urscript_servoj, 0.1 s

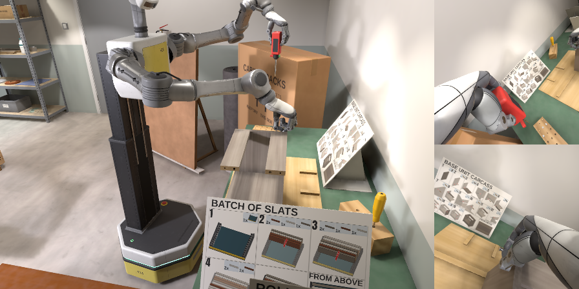R joints 72 54 -70 89 61 -56 56, 799 -213 1008, -1 12 -99, 100 8 0, 0, tips 18 43 123, 19 59 124, 7 48 73, -11 45 65. L joints 71 69 -33 111 79 -92 45, 652 289 1257, -1 -4 -100, -98 18 0, 35, tips 14 -25 134, 19 -77 135, 5 -76 135, -13 -64 130. Torso joints 859. Base. Camera 975 -1311 1509, -34 82 -45, 93 37 -3
servoj([1.2618, 0.9394, -1.2277, 1.5565, 1.0692, -0.9719, 0.9747]) # right
rq_move(255) # right
set_thumb([0.018, 0.043, 0.123]) # right
set_index([0.019, 0.059, 0.124]) # right
set_middle([0.007, 0.048, 0.073]) # right
set_ring([-0.011, 0.045, 0.065]) # right
servoj([1.2463, 1.2014, -0.5675, 1.9382, 1.3703, -1.6066, 0.7798]) # left
rq_move(169) # left
set_thumb([0.014, -0.025, 0.134]) # left
set_index([0.019, -0.077, 0.135]) # left
set_middle([0.005, -0.076, 0.135]) # left
set_ring([-0.013, -0.064, 0.130]) # left
set_torso([0.859])
set_base([0.000, 0.000, 0.0000])

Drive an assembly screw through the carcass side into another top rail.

servoj([1.2603, 0.9457, -1.2253, 1.5570, 1.0739, -0.9701, 0.9680]) # right
set_thumb([0.017, 0.046, 0.121]) # right
set_index([0.019, 0.056, 0.123]) # right
set_middle([0.007, 0.048, 0.072]) # right
set_ring([-0.011, 0.045, 0.064]) # right
servoj([1.2483, 1.2014, -0.5671, 1.9378, 1.3713, -1.6082, 0.7800]) # left
rq_move(206) # left
set_thumb([0.014, -0.075, 0.110]) # left
set_index([0.021, -0.043, 0.122]) # left
set_middle([0.005, -0.056, 0.127]) # left
set_ring([-0.013, -0.067, 0.131]) # left
set_base([0.000, 0.000, -0.0003])
